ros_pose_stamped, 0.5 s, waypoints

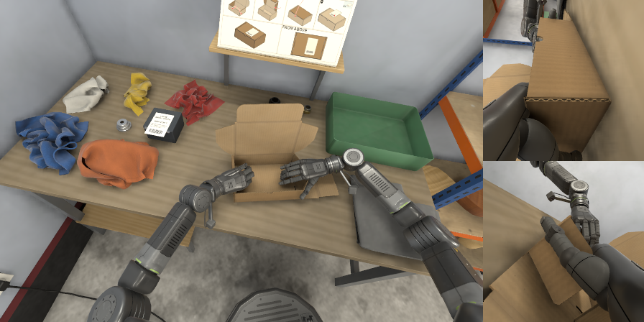R 570 -84 4, 16 51 -85, -14 86 49, 0, tips 89 86 65, 22 106 124, 3 90 125, -13 87 121, -32 102 104. L 603 122 29, 71 -22 -67, 8 97 -23, 54, tips 15 -12 125, 21 -81 125, 4 -81 125, -12 -82 121, -27 -84 109. Base. Camera 211 214 734, 54 -14 -83, -16 -99 6
right_pose: {position: {x: 0.5704, y: -0.0836, z: 0.0036}, orientation: {x: -0.049, y: 0.960, z: 0.260, w: 0.095}}
right_gripper: {position: 0.0000}
right_thumb: {thumb_x: 0.0894, thumb_y: 0.0857, thumb_z: 0.0650}
right_index: {index_x: 0.0215, index_y: 0.1061, index_z: 0.1241}
right_middle: {middle_x: 0.0032, middle_y: 0.0905, middle_z: 0.1253}
right_ring: {ring_x: -0.0126, ring_y: 0.0871, ring_z: 0.1215}
right_little: {little_x: -0.0318, little_y: 0.1018, little_z: 0.1036}
left_pose: {position: {x: 0.6027, y: 0.1216, z: 0.0289}, orientation: {x: -0.007, y: 0.913, z: -0.123, w: 0.390}}
left_gripper: {position: 0.0536}
left_thumb: {thumb_x: 0.0149, thumb_y: -0.0125, thumb_z: 0.1246}
left_index: {index_x: 0.0212, index_y: -0.0809, index_z: 0.1254}
left_middle: {middle_x: 0.0041, middle_y: -0.0811, middle_z: 0.1252}
left_ring: {ring_x: -0.0123, ring_y: -0.0820, ring_z: 0.1214}
left_little: {little_x: -0.0272, little_y: -0.0836, little_z: 0.1093}
base: {forward: 0.0000, left: 0.0000, turn_left: 0.000}

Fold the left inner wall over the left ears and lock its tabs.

right_pose: {position: {x: 0.5726, y: -0.0822, z: 0.0052}, orientation: {x: -0.045, y: 0.960, z: 0.258, w: 0.095}}
right_gripper: {position: 0.0001}
right_thumb: {thumb_x: 0.0864, thumb_y: 0.0941, thumb_z: 0.0541}
right_index: {index_x: 0.0222, index_y: 0.1075, index_z: 0.1229}
right_middle: {middle_x: 0.0033, middle_y: 0.0894, middle_z: 0.1253}
right_ring: {ring_x: -0.0125, ring_y: 0.0872, ring_z: 0.1214}
right_little: {little_x: -0.0320, little_y: 0.1031, little_z: 0.1027}
left_pose: {position: {x: 0.5998, y: 0.1179, z: 0.0037}, orientation: {x: -0.006, y: 0.904, z: -0.139, w: 0.403}}
left_gripper: {position: 0.0537}
left_thumb: {thumb_x: 0.0150, thumb_y: -0.0124, thumb_z: 0.1246}
left_index: {index_x: 0.0212, index_y: -0.0811, index_z: 0.1254}
left_middle: {middle_x: 0.0041, middle_y: -0.0812, middle_z: 0.1252}
left_ring: {ring_x: -0.0122, ring_y: -0.0822, ring_z: 0.1214}
